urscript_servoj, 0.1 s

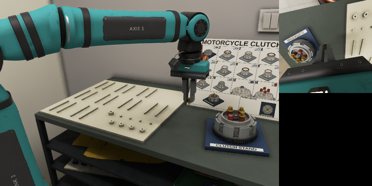R joints 41 -10 105 0 84 -33, 435 -325 999, 0 1 -100, 14 99 1, 11. Camera -292 -443 1312, 86 35 -37, 35 -94 -6
servoj([0.7172, -0.1690, 1.8392, 0.0051, 1.4731, -0.5764])
rq_move(230)

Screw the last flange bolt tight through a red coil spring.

servoj([0.8001, -0.0944, 1.7637, -0.0025, 1.4703, -0.8941])
rq_move(255)
